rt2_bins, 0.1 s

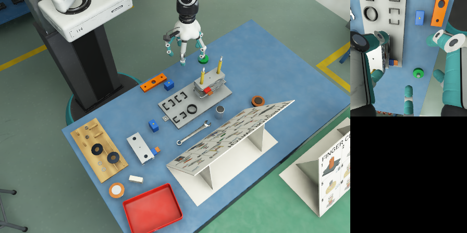R 497 218 189, 10 -8 -99, -58 80 -12, 108, tips 0 -63 147, 55 -18 147, 34 47 147, -37 52 147, -58 -19 147. Base. Camera 1035 -326 1025, -36 33 -87, 67 74 0

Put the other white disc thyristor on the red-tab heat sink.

0 120 112 136 124 131 139 108 128 130 128 125 128 128 126 126 128 130 125 128 131 129 128 128 128 128
